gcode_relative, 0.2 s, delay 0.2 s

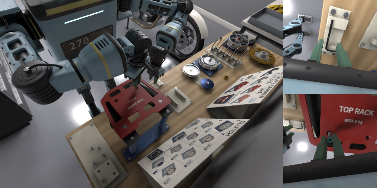R 401 46 262, 0 0 -100, 34 -94 0, 15. L 319 248 61, 1 -1 -100, 100 -1 1, 31. Base. Camera 717 -216 771, -42 39 -82, 63 77 5

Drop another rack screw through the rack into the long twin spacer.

T1 G91 G1 X0.2 Y0.2 Z-13.7 A0.0 B0.0 C0.0 S0.0
